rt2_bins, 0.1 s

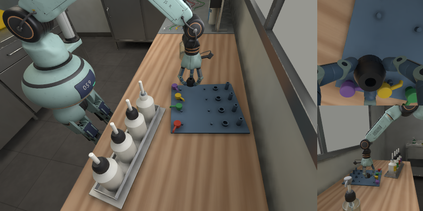R 610 101 69, 3 -5 -100, -4 -100 5, 37, tips 0 -27 146, 23 13 146, -23 13 146. Base. Camera 642 -504 556, -23 64 -73, 97 23 -10

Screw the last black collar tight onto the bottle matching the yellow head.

0 121 118 139 128 128 143 216 128 128 128 128 128 128 128 128 128 128 128 128
